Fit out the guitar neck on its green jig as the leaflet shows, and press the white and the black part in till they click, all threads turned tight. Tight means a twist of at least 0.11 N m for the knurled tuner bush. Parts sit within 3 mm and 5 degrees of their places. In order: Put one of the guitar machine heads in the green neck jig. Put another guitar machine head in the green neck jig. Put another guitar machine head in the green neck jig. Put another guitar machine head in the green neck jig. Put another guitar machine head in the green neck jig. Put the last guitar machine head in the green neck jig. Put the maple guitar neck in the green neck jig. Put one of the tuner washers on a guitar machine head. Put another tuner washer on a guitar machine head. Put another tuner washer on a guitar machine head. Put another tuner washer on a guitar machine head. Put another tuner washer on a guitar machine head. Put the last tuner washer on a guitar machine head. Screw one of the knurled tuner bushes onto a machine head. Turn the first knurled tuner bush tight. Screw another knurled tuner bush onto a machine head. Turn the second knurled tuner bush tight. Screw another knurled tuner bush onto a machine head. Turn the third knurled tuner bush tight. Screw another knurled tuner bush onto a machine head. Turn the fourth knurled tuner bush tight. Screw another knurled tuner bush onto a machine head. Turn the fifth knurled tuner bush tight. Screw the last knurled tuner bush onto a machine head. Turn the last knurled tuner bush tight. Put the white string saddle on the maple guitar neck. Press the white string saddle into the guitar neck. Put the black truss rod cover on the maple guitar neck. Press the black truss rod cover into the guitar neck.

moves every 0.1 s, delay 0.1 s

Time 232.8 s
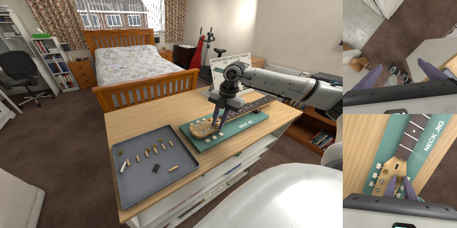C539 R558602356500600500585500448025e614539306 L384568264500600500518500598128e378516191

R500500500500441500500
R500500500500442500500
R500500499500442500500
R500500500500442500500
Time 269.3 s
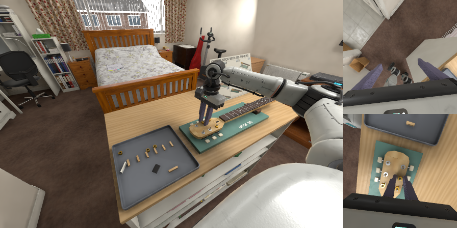C539 R543603363500600500427500569024e602543317 L384569264500600500518500598128e378516191

R500500500500442500500
R500500500500442500500
R500500500500442500500
R500500500500442500500
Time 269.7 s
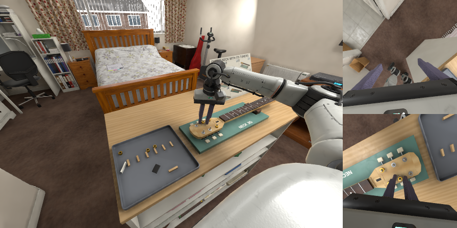C539 R543603363500600500401500488024e602543317 L384569264500600500518500598128e378516191

R500500500500445500476e501496500
R500500500500461500500
R500499501500480500500
R500500500500492499500
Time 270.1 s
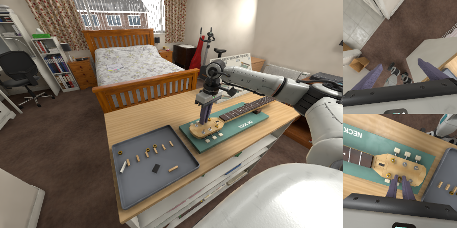C539 R543602363500600499424499435014e602542317 L384568264500600500518500598128e378516191

R500500500
hold
hold
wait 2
R500500500500524500500
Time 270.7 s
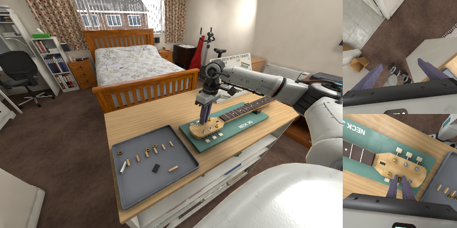C539 R543602363500600500425500433014e602542318 L384568264500600500518500598128e378516191

R500500500500549500500
R500500500500558500500
R500500500500558500500
R500500500500558500500
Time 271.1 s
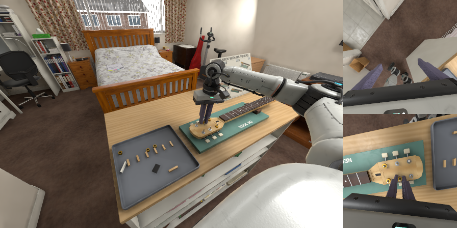C539 R543602363500600500400500507014e602543317 L384568264500600500518500598128e378516191

R501500500500558500500
R501500500500558500500
R501500500500558500500
R501500500500559500500
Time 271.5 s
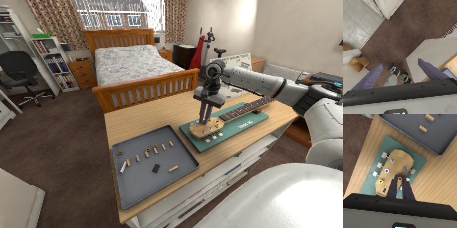C539 R543602363499600500441499581014e602543317 L384568264500600500518500598128e378516191

R501500500499559500500e499498501
R501500500499558500500
R501500499500558499500
R501500499500558499500
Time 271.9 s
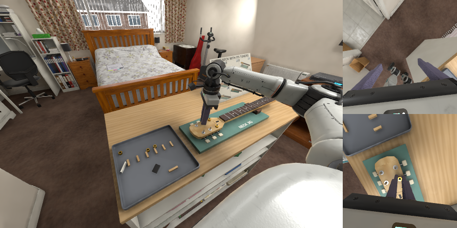C539 R543602363500600500525500597014e602543317 L384568264500600500518500598128e378516191

R501500500500558500500
R501500500499559500500
R501500499499559500500
R500500499500558500500e499497501
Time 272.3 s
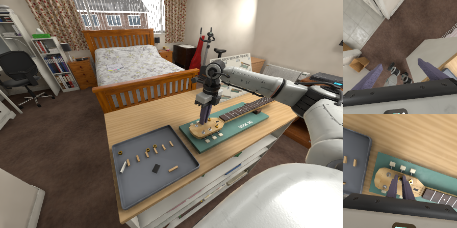C539 R543603363500600500591500543014e602544317 L384568264500600500518500598128e378516191

R500500499500558500500
R500500499500558500500
R500500499499558500500
R500500499499558500500
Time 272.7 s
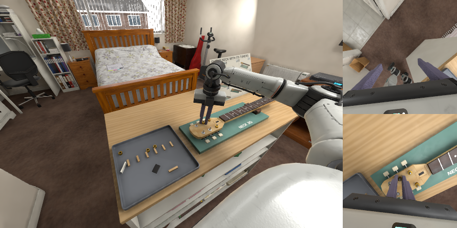C539 R543603363500600500591500458014e602544317 L384569264500600500518500598128e378516191

R500500499499558500500
R500500499500558500500
R499500500500559500500
R499500500500559500500e499499501
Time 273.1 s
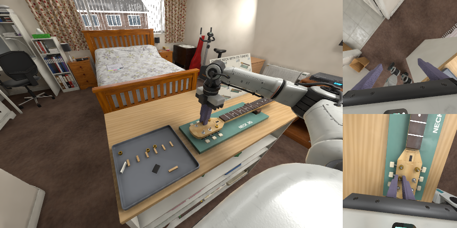C539 R543603363500600500525500403014e602544317 L384569264500600500518500598128e378516191

R499500500499555500510
R500500500500538500500
R500500500500516500500
R500500500500484500500
